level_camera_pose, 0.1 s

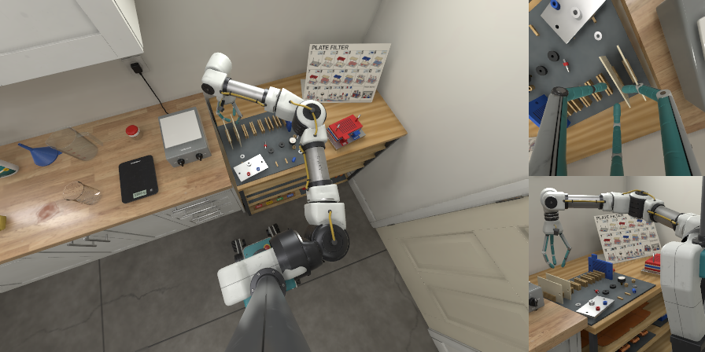R -156 815 615, 2 100 0, -77 1 64, 37, tips 0 -29 199, 15 9 199, -25 15 200. Base. Camera 975, 0 93 36, 100 0 0
R461704404502600500423501564037t500500500i500500500m500500500 B500500500

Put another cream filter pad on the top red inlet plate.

R461704404502600501423501564037t500501500
